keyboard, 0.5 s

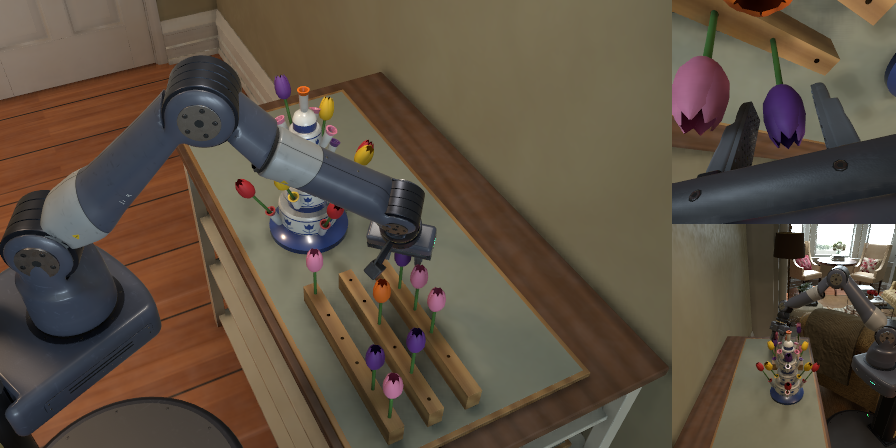R 120 933 866, 11 91 39, -96 -1 29, 46. Base. Camera 1075, 0 70 71, 100 0 0

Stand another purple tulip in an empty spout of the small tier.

> x24
